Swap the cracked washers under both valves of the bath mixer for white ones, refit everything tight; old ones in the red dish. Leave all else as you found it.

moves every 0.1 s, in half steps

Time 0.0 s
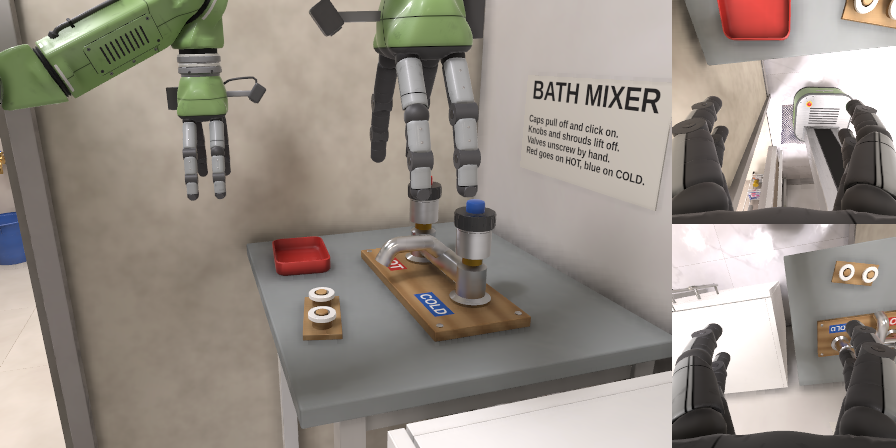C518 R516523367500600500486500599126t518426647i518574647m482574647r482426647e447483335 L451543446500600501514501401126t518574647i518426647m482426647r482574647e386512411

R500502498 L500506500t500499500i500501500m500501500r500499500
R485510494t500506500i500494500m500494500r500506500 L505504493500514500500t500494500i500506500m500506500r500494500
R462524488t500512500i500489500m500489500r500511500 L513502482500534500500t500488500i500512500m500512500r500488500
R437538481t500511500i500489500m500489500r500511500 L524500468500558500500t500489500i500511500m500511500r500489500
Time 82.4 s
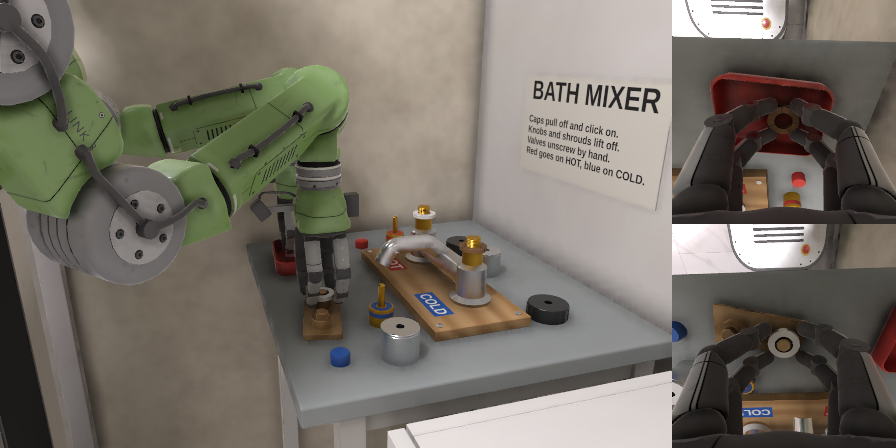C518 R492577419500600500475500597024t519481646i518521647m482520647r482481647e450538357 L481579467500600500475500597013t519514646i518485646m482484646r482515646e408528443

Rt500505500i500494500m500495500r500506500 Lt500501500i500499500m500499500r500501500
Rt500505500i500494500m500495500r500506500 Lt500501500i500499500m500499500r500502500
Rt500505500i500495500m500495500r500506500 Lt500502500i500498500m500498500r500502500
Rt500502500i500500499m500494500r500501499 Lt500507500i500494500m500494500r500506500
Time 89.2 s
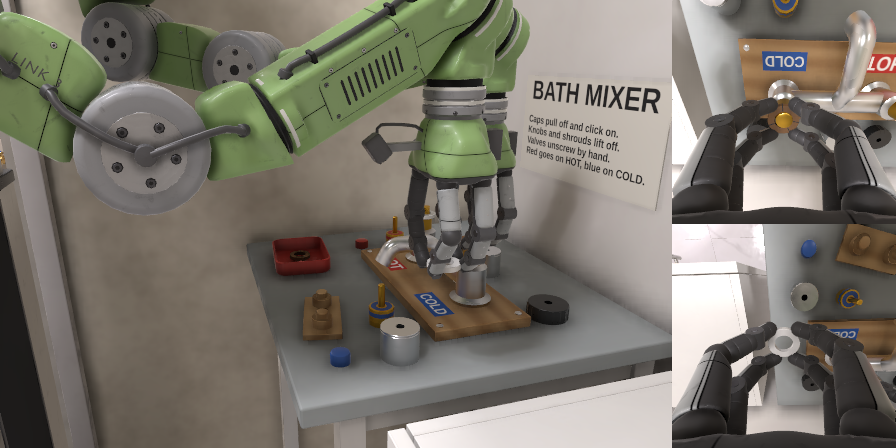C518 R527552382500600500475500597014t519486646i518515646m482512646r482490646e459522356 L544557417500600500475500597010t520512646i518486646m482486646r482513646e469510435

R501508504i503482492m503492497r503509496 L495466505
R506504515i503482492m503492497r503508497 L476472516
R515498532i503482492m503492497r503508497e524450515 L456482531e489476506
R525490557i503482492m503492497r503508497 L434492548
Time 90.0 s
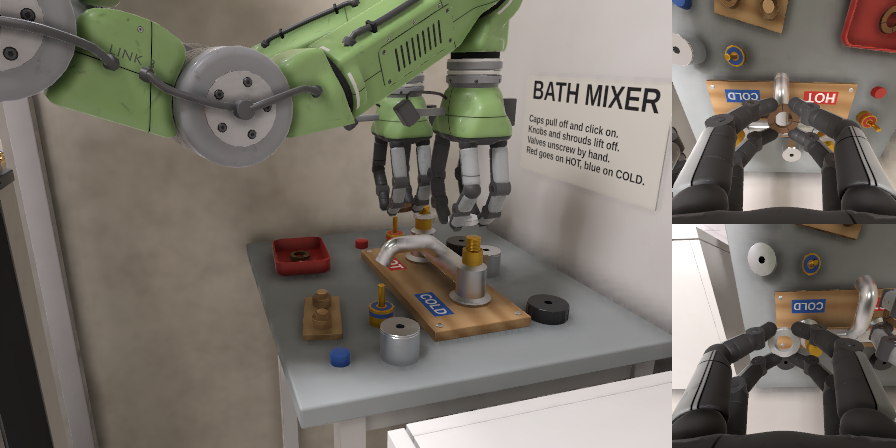C518 R537545405499600499475501597014t519486646i518516646m482512646r482490646e474516367 L519551435501600500475500597010t520512646i518485646m482486646r482513646e446513444

R544492589i503482492m503492496r503509496 L412518562
R532504568i503482492m503492497r503508497 L412524562
R521512543i503482492m503492497r503508497 L412528562
R511510521i503482492m503492497r503508497 L414532559
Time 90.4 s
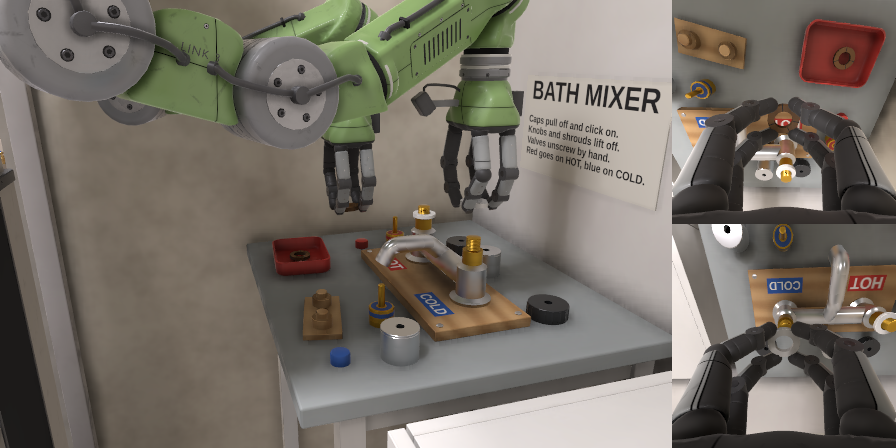C518 R543545417499600499475500597014t519486646i518516646m482512645r482490646e483514376 L500554448501600500475500597010t520512646i518486646m482486646r482513646e427516447

Ri503482492m503492497r503509497 L416538559
Ri503482492m503492497r503509497 L417550557
Ri503482492m503492497r503509496 L428558549e443510486
Ri503482492m503492497r503509496e493430495 L450560532
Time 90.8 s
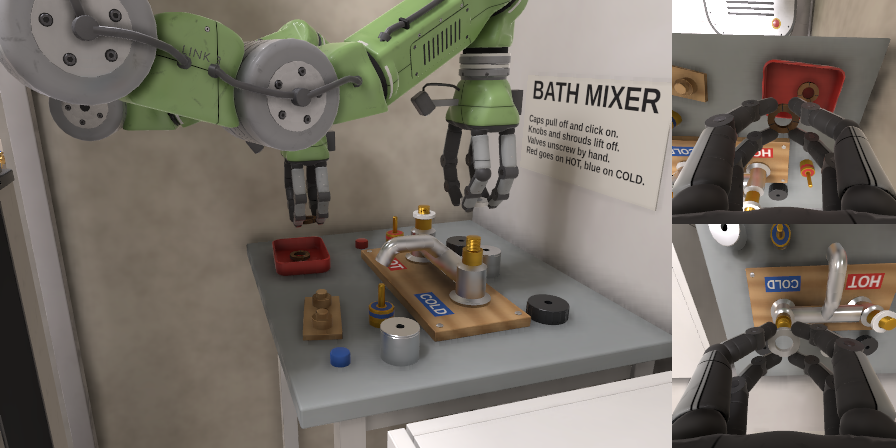C518 R543545417500600500475500597014t519486646i518516646m482512645r482490646e484514377 L485564459500600500475500597010t520512646i518486646m482486646r482513646e411521446

Ri503482492m503492497r503509496 L472554516
Ri503481492m503492497r503508497 L489532506
Ri503481492m503492497r503508497
Rt499513494i503481492m503492497r503508497e491424495
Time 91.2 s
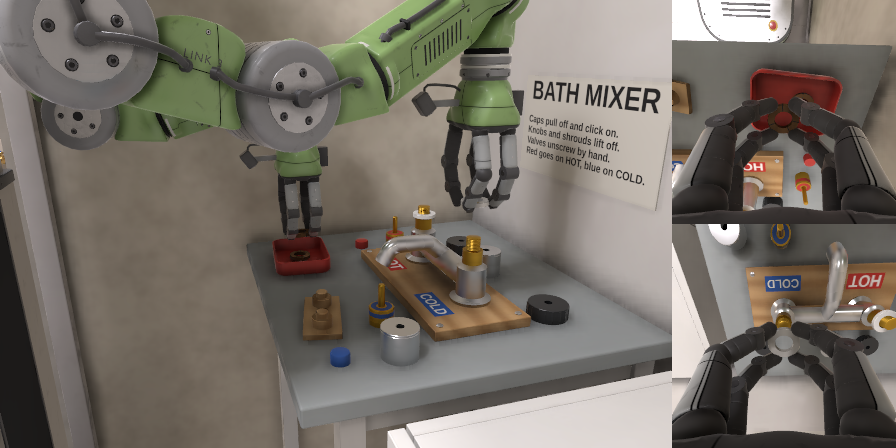C518 R544545417500600500475500597014t519486646i518516646m482512645r482490646e484515377 L483568460500600500475500597010t520512646i518486646m482486646r482513646e408524444

Ri503481492m503492497r503508497 Lt498491496i501515493m501514494r501483493
Ri503482492m503492497r503509496 Li501515493m501514494r501483493
Ri503482492m503491497r503510496 Li501515493m501514494r501483493
Ri503482492m503491497r503510496 L496508499i501515494m501514495r501483493
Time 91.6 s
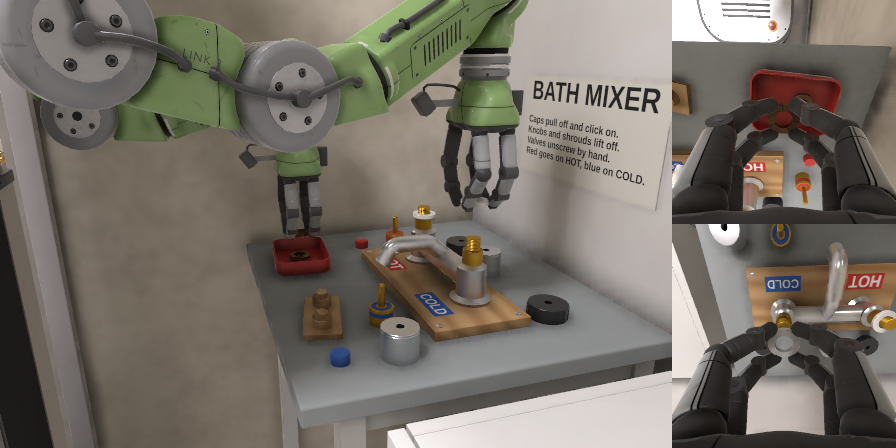C518 R543545417500600500475500597013t519487645i518515646m482512646r482489646e484515377 L483568460500600500475500597010t519512646i518486646m482486645r482513646e408524444

Ri503482492m503491497r503510496 Li501515494m501514495r501483493
R502506500i503482492m503491497r503510496 Li501515494m501514495r501483493
Ri503482492m503491497r503510496 Li501515493m501514494r501483492
Ri503482492m503491496r503510496 Li501515493m501514494r501483492
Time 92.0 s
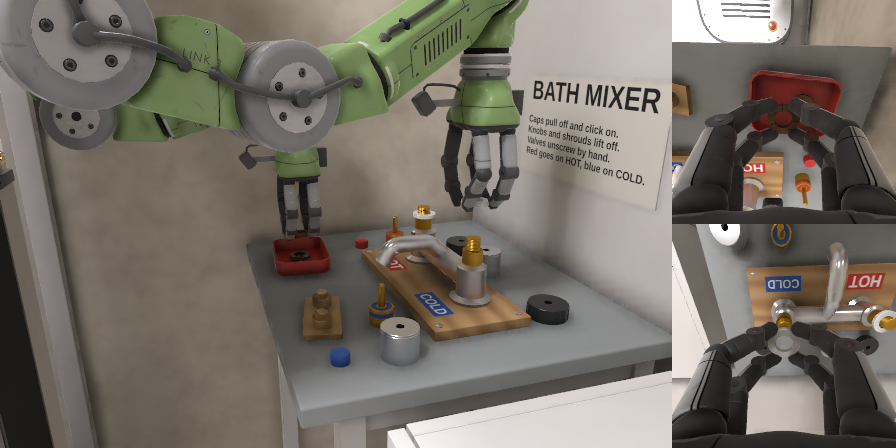C518 R543545417500600500475500597013t519486645i518515646m482512646r482489646e484515377 L482569460500600500475500597010t519512646i518486646m482486646r482513646e408524444

Ri503482492m503491496r503510496 Li501515493m501514494r501483492
R502520502i503482492m503491496r503510496 L498524500i501515494m501514495r501483493
R502540502i503482492m503491497r503510496e502486502 L498546498i502515494m502514495r502483493e504488499
R502556502i503482492m503491497r503510496e502478502 L498554498i502515494m502514494r502483492e498502500
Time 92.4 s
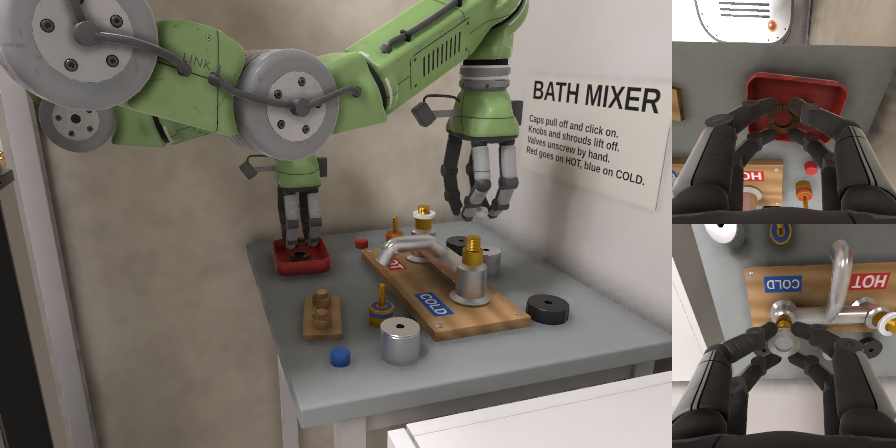C518 R544549417500600500475500597013t519487645i518515646m482512646r482489646e483516376 L482574460499600500475500597010t519512646i518486646m482486646r482513647e408525444

R502558500i503482492m503491497r503510496 L498548498i502515493m502514494r502483492
R500548500i503482492m503491496r503510496 L498532498i502515493m502514494r502483492
R500536500i503482492m503491496r503510495 L498516498i502515493m502514494r502483492
R500530500t498511495i503482492m503491496r503510495 Li502515494m502514495r502483492
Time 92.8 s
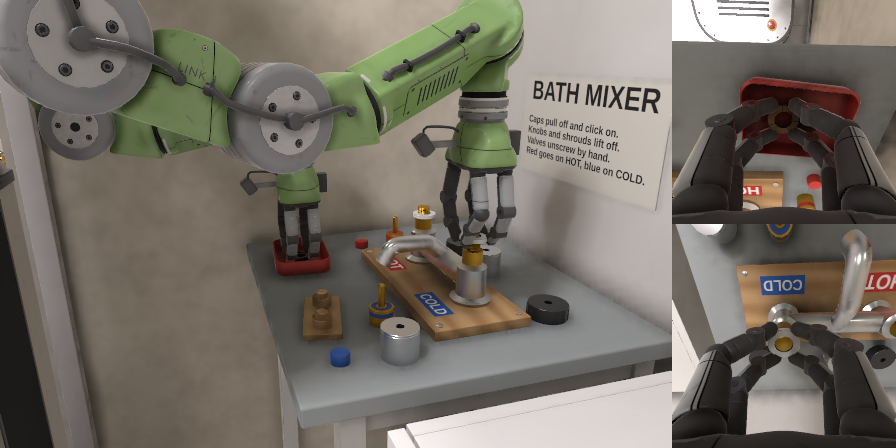C518 R544558417500600500475500597013t519486645i518515646m482512646r482489646e482519375 L482579460500600500475500597010t519512646i518486646m482486645r482513646e407528444

R502528500i503482492m503491496r503511495 Li502515494m502514495r502483492
R502522502i503482493m503491497r503511496 Li502515494m502514495r502483492
Ri503482493m503491497r503511496 Li502515493m502514494r502483492
R500506500i503482492m503491496r503510496 Li502515493m502514494r502483492
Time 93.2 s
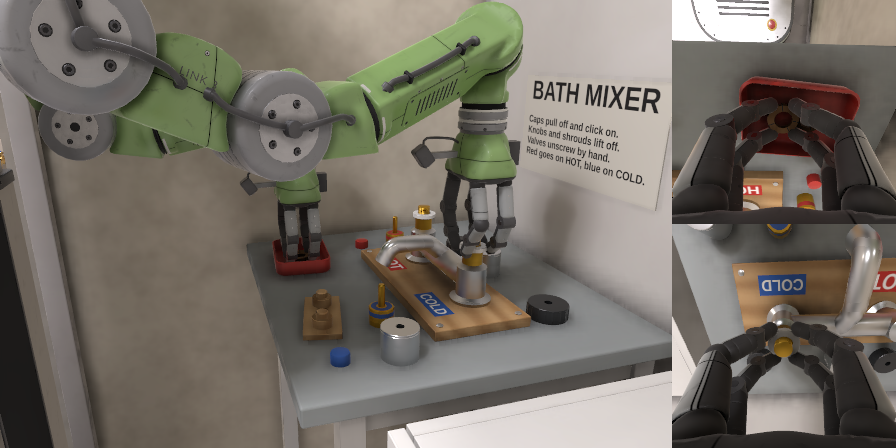C518 R544561418500600500475500597013t519486645i518515646m482512646r482489646e482521375 L482579460500600500475500597010t519512646i518485646m482486646r482513646e407528444

Ri503482492m503491496r503511496 Li502515493m502514494r502483492
Rt499511496i503483493m503492497r503509497 Lt499492496i502514494m502513495r502485493
Rt500505498i501492497m501496499r501504498 Lt499496499i501506498m501506498r501493497
Rt500500499i500501500m500501500r500500499 Lt500501500i500499500m500500501r500501500
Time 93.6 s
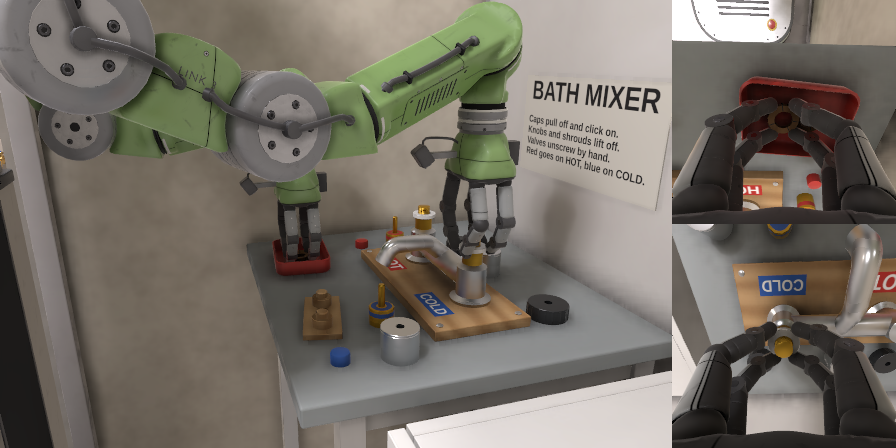C518 R544561417500600500475500597015t519485646i518516646m482512646r482489646e481521375 L482579460500600500475500597012t519513646i518485646m482486646r482513647e407528444

Rt500499500r500499500 Lm500499500
Rt499499500i500501500m500502500r500498500 Lt500501500i500499500m500499500r500501500
Rt499498500i500501500m500502500r500498500 Lt500502500i500498500m500498500r500501500
Rt499496500i500503500m500504500r500496500 Lt500504500i500496500m500496500r500503500
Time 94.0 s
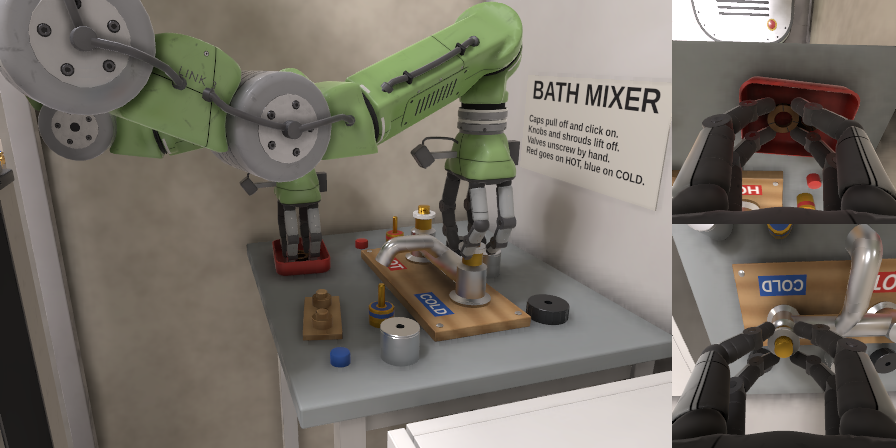C518 R544561417500600500475500597019t519483646i518518646m482515646r482487646e481521375 L482579460500600500475500597017t519515646i518482647m482483646r482516647e407528444

Rt499494500i500506500m500509500r500490500 Lt499508500i500493500m500493500r500508500
Rt500493501i500505500m500507501r500489501
Rt500497501i500502500r500492501 Lt499504500i500498500m500497500r500504500
Rt500500501r500498500
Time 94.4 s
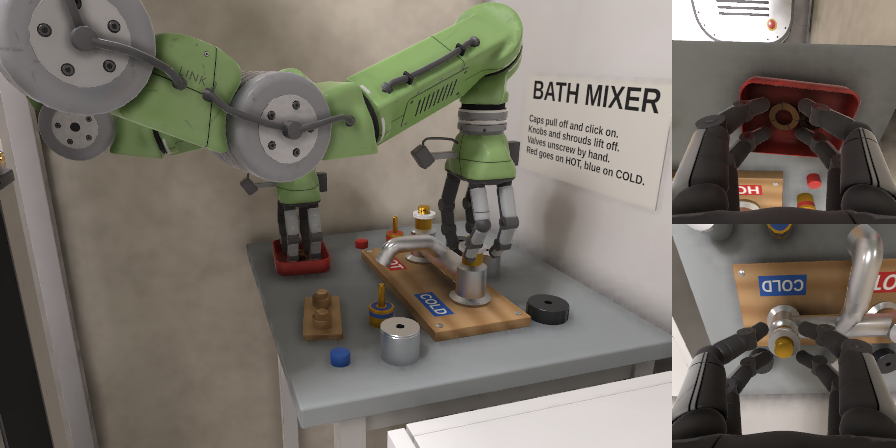C518 R544561417500600500475500597030t519477647i518523646m482522647r482477647e481521375 L482579460500600500475500597029t518522646i518477647m482477646r482522647e407528444

R500492500t500502500i500499500r500501500 L498488498m500501500
R500474500 L498466500
R485466496 L511458506
R464470491 L526466514
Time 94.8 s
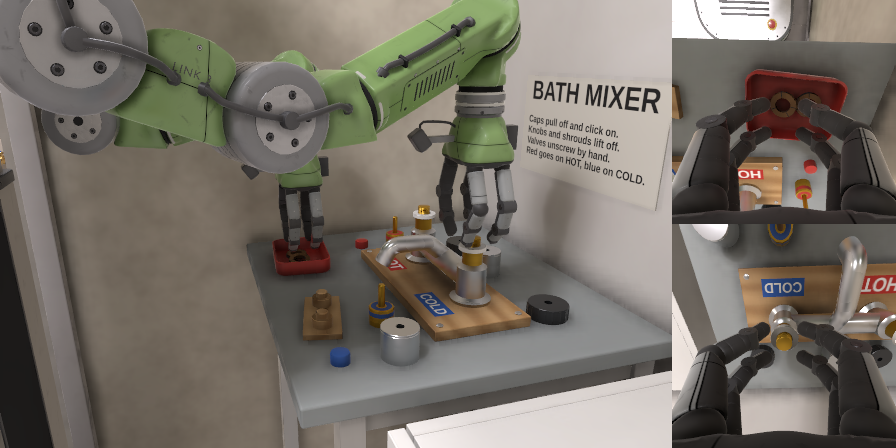C518 R541555417500600500475500597028t518478647i518522646m482522647r482478646e481519375 L484572461500600500475500597029t518522646i518478646m482478646r482522647e408526444

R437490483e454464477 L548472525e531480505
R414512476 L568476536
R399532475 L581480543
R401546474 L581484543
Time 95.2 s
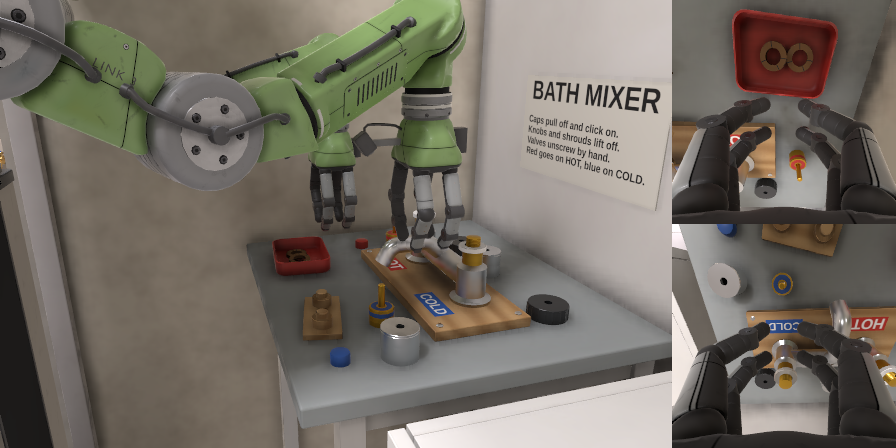C518 R523556412501600500475500597028t518478647i518522646m482522647r482478646e467521367 L499566469499600500475500597029t518522646i518478646m482478646r482522647e424524448

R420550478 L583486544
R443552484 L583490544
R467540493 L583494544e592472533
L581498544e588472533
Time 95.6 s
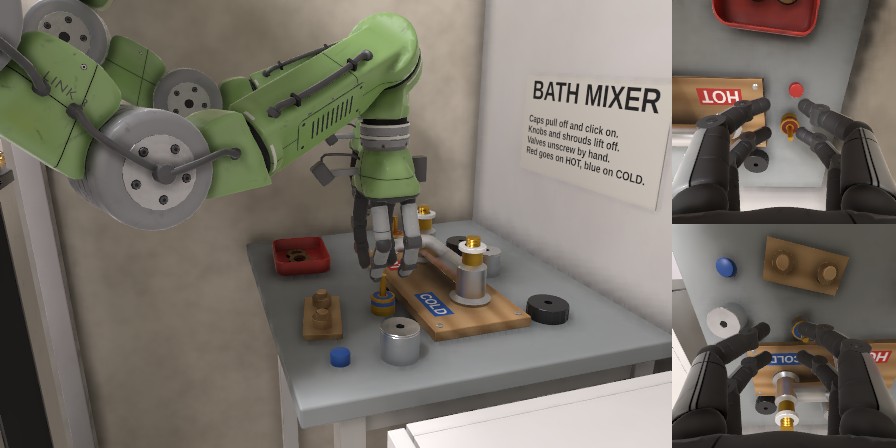C518 R513564409500600500475500597028t518478647i518522646m482522647r482478646e456527360 L516563479499600500475500597029t518522646i518478646m482478646r482522647e443522454

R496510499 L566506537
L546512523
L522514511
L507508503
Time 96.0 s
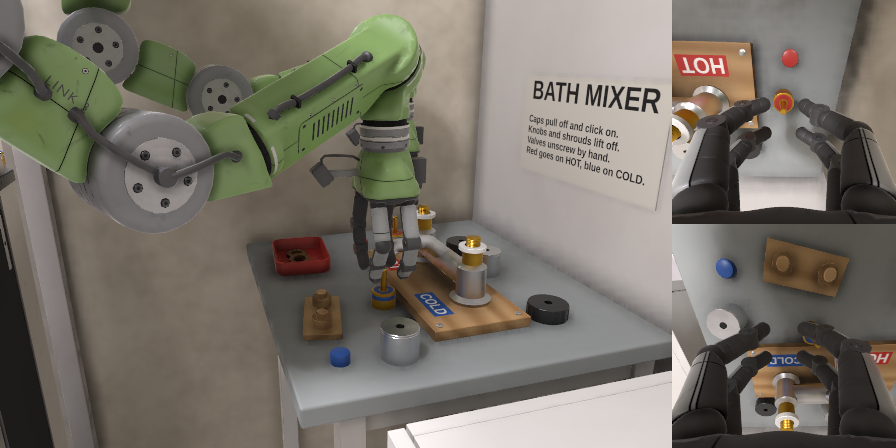C518 R513564409500600500475500597028t518478647i518522646m482522647r482478646e456528360 L525564483499600500475500597029t518522646i518478646m482478646r482522647e453521458

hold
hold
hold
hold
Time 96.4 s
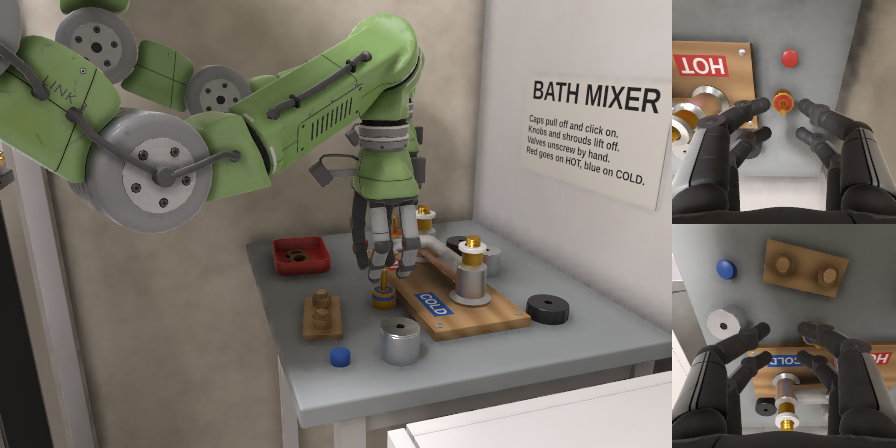C518 R512564409500600500475500597028t518478647i518522646m482522647r482478646e456528360 L524564483500600500475500597029t518522646i518478646m482478646r482522647e453521458

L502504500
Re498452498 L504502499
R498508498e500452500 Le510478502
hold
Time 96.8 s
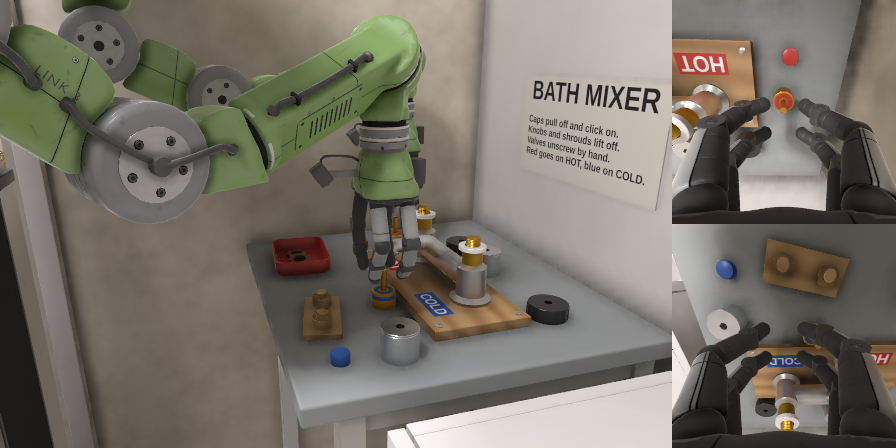C518 R512564409500600500475500597028t518478647i518522646m482522647r482478646e456526360 L525564483500600500475500597029t518522646i518478646m482478646r482522647e453521458

hold
hold
R501506504500482500500
R499508510500460500500
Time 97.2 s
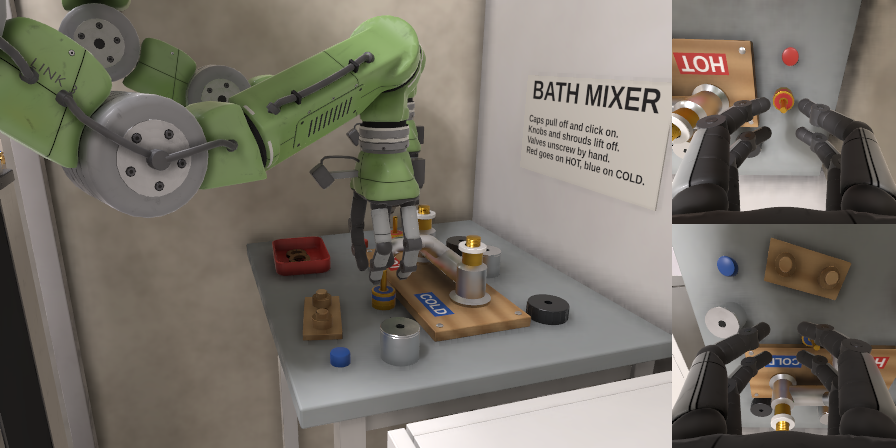C518 R512564409499600500467500594028t518478647i518522646m482522647r482478646e456524360 L525564483500600500475500597029t518522646i518478646m482478646r482522647e453521458

R500510516500438498500
R499512520500424500500
R501516522500418500500
R501522522500418500500
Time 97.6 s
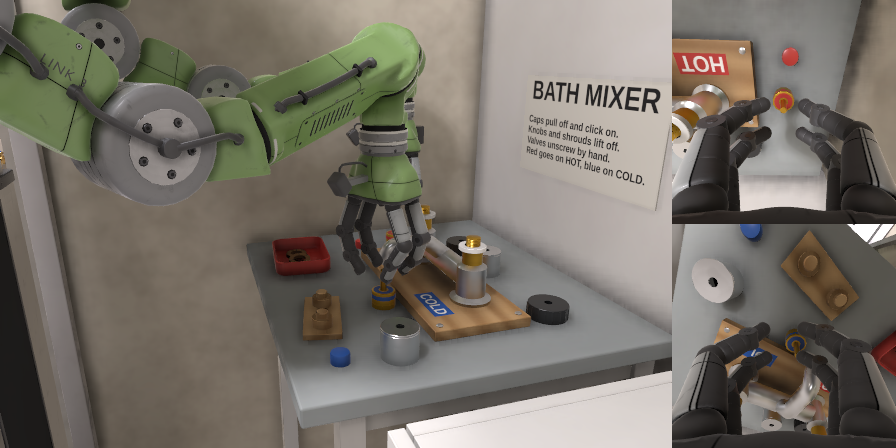C518 R513566414500600500422500563028t518478647i518522646m482522647r482478646e457522361 L525564483500600500475500597029t518522646i518478646m482478646r482522647e453521458

R501528520500424500500
R500534516502436500500
R499534510502458500500
R499528504502480498500
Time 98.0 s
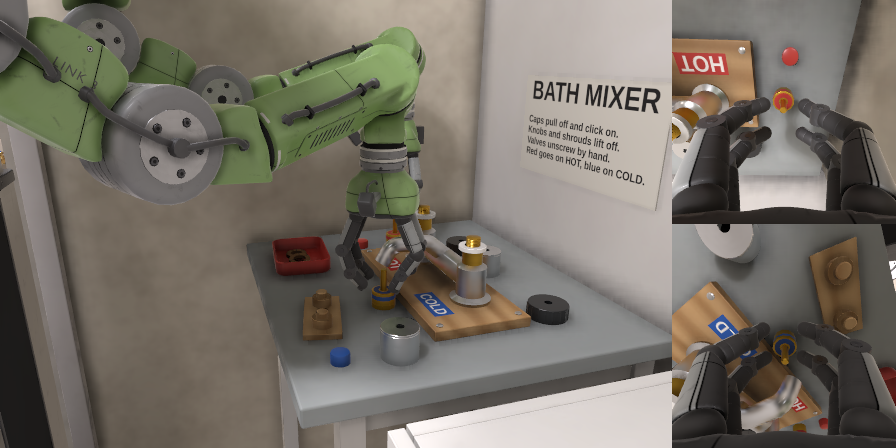C518 R513572417499600500404499528028t518478647i518522646m482522647r482478646e458523363 L525564483500600500475500597029t518522646i518478646m482478646r482522647e453521458

R500518502500494498500
hold
R500504500500500500500
hold
Rt500503500i500498500m500497500r500503500
Rt500505500i500495500m500495500r500505500
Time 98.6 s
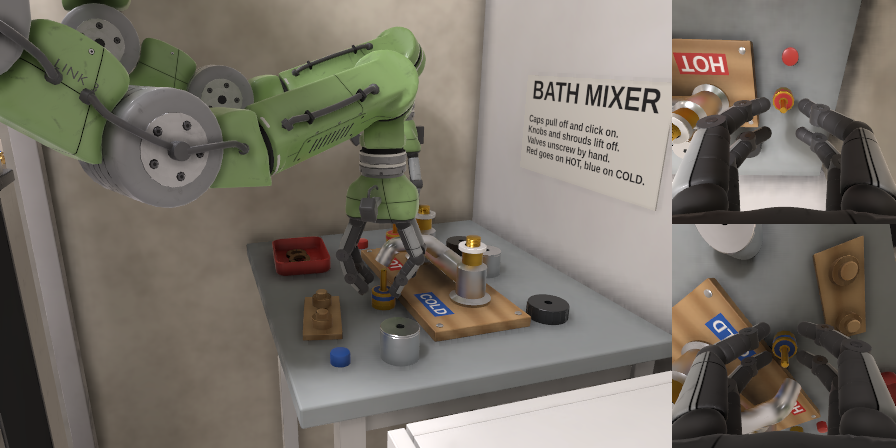C518 R513573417500600500404500526027t518479647i518522646m482522647r482478646e458523363 L525564483500600500475500597029t518522646i518478646m482478646r482522647e453521458

Rt500505500m500494500
Rt500505500i500495500m500494500r500505500
Rt500505500i500495500m500494500r500505500
Rt500505500i500495500m500494500r500505500
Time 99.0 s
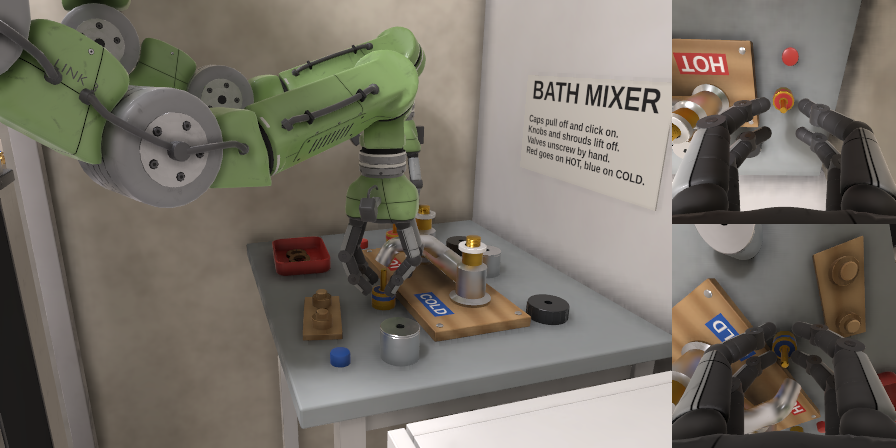C518 R513573417500600500404500527014t518486647i518516646m482515647r482484647e458523363 L525564483500600500475500597029t518522646i518478646m482478646r482522647e453521458

Rt500505500i500495500m500494500r500505500
Rt500505500i500495500m500494500r500505500
Rt500505500i500495500m500499499r500505500
Rt500505500i500495500m500500499r500500499
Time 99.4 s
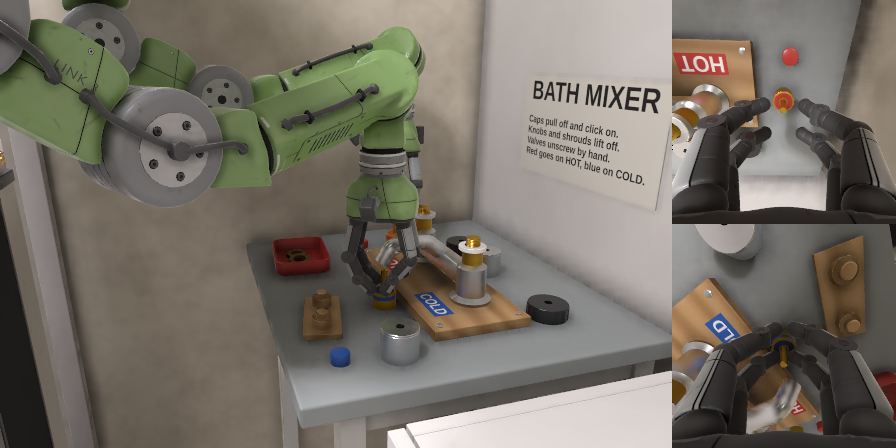C518 R513573417500600500404500527002t518492647i518510647m482511648r482488647e458523363 L525564483500600500475500597029t518522646i518478646m482478646r482522647e453521458

R500504498t500504500i500495500r500500499
R497498496t500501499i500499499m500497499r500503499
R495490491t500503498i500495497m500492497r500508498
R489492481m500493498
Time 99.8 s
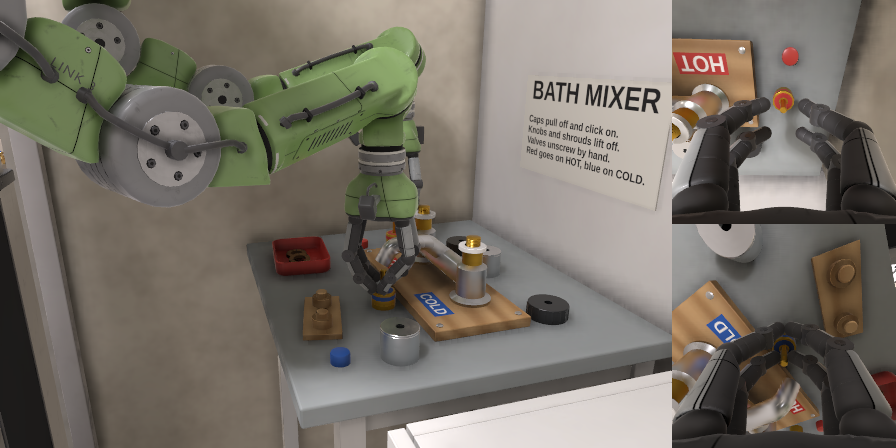C518 R512572416500600500404500527000t518494646i518508646m482511647r482489647e457523362 L525564483500600500475500597029t518522646i518478646m482478646r482522647e453521458

R486500474t500506497i500491496m500489495r500512495
R484506472t500503499i500496499m500494498r500506498
R484508474t500502499
R489512483
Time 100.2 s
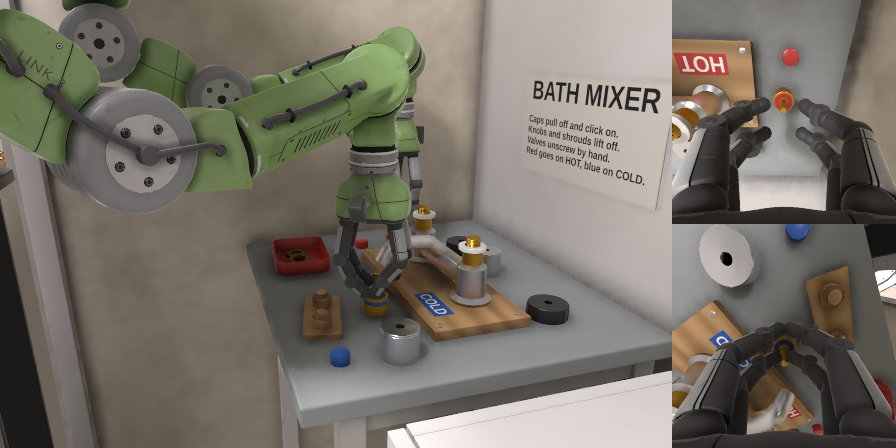C518 R509572411500600500404500527000t518495646i518507646m482511647r482489647e453523358 L525564483500600500475500597029t518522646i518478646m482478646r482522647e453521458

R495518493
hold
R500512500
hold
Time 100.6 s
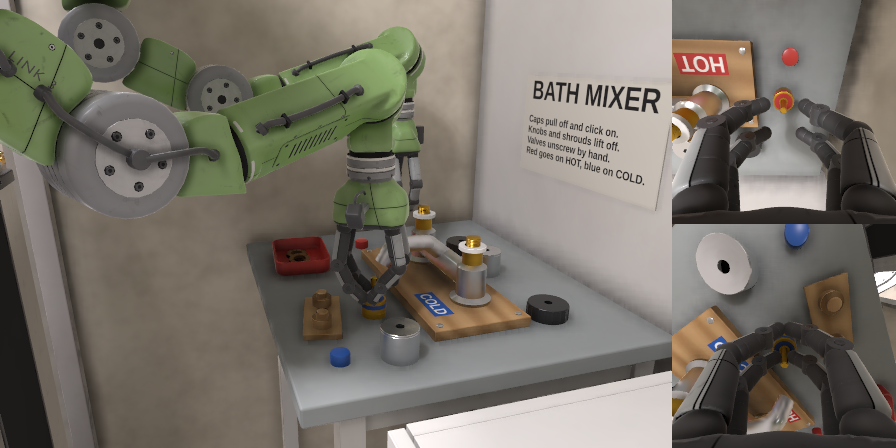C518 R509573410500600500404500527000t518494646i518507646m482510647r482490647e453524357 L525564483500600500475500597029t518522646i518478646m482478646r482522647e453521458

hold
hold
Ri500497498
Rt500498500i500501499m500499499r500501499
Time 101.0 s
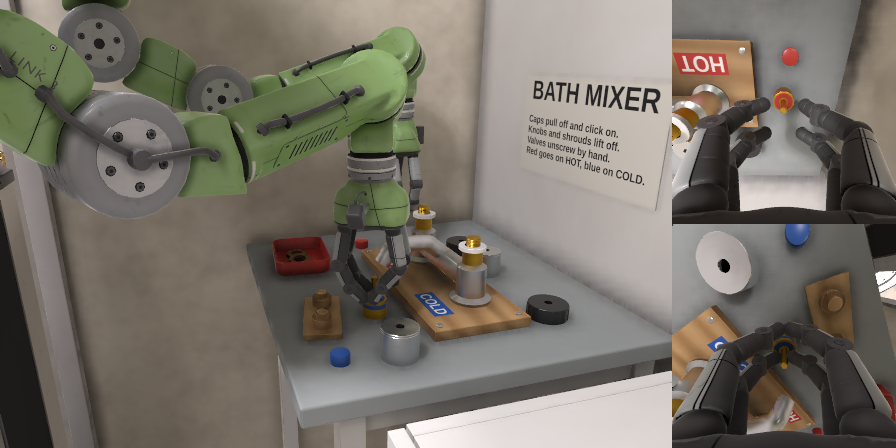C518 R509573410500600500404500527000t518494646i518507646m482510647r482490647e453524357 L525564483500600500475500597029t518522646i518478646m482478646r482522647e453521458

Rt500490500i500509500m500506499r500494499
R498508498t500486501i500513501m500510500r500490500
Rt500488500m500510500r500490500
hold
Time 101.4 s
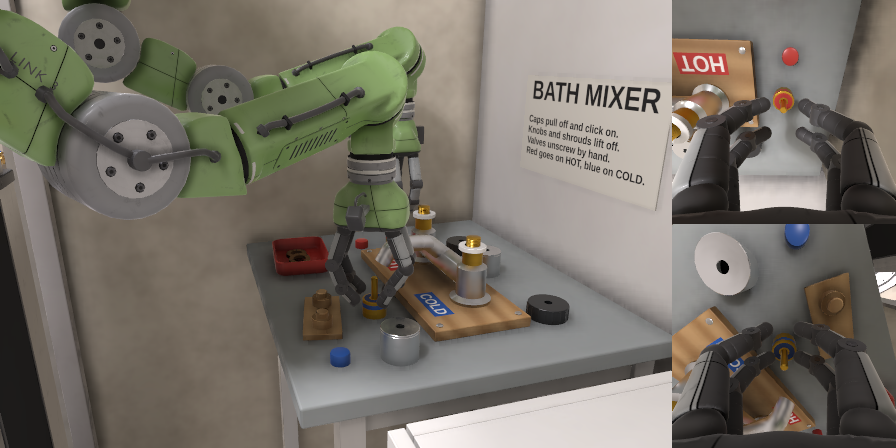C518 R509574410500600500404500527023t518480647i518519647m482520646r482480646e453524357 L525564483500600500475500597029t518522646i518478646m482478646r482522647e453521458

Ri500503500m500503500r500497500
Rt500499500
R500506502 L500510500
R504506514 L500528498
R508508525 L502548498
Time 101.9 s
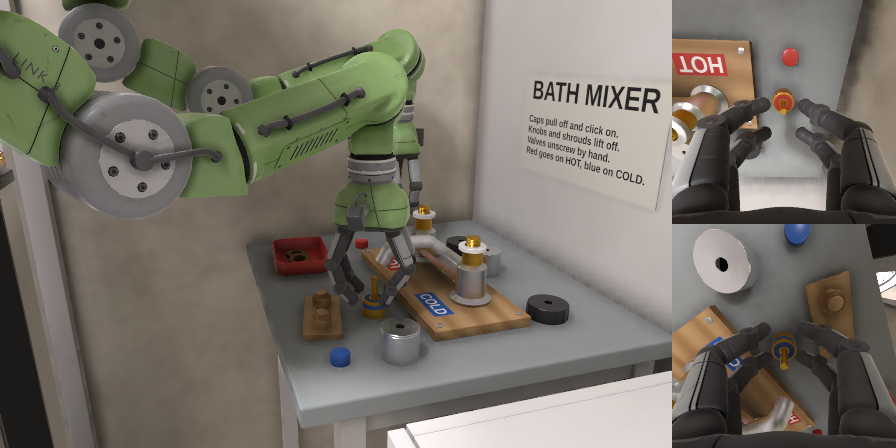C518 R509574411500600500404500527026t518479646i518521647m482521646r482479646e453524358 L525566483500600500475500597029t518522646i518478646m482478646r482522647e453522458

R507518523 L502562498
R504528516e512486512 L502564500
R501532508e505484505 L500554500
R498530502e502488502 L500536498
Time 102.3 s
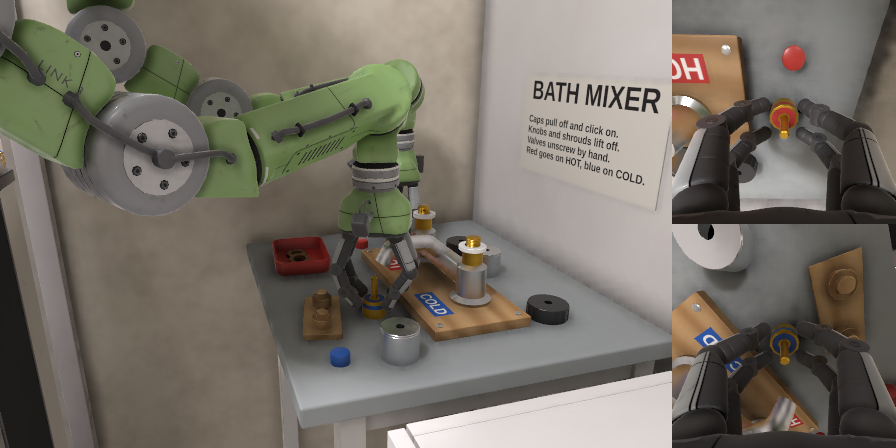C518 R510578415500600500404500527026t518479646i518521647m482521646r482479646e455524360 L525578483499600500475500597029t518522646i518478646m482478646r482522647e452526458

R498520498 L500518498
R500510498
hold
hold
hold
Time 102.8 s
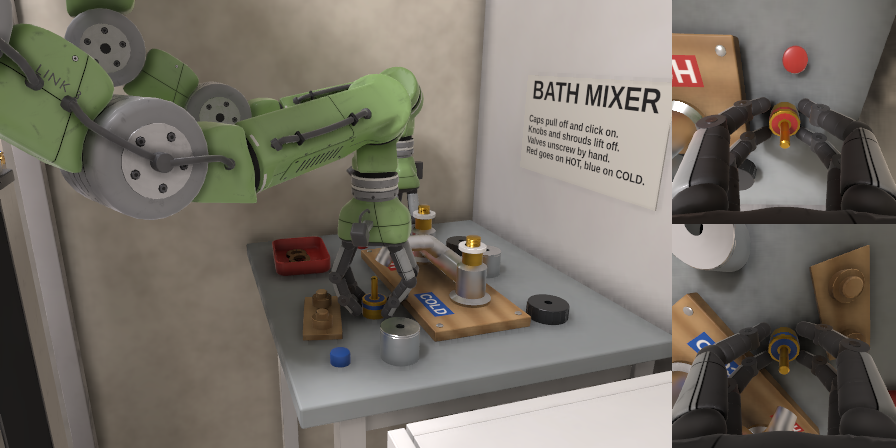C518 R510580414500600500404500527026t518479646i518521647m482521646r482479646e455525360 L525580483500600500475500597029t518522646i518478646m482478646r482522647e452527458

hold
R498502500
R498500500
hold
hold
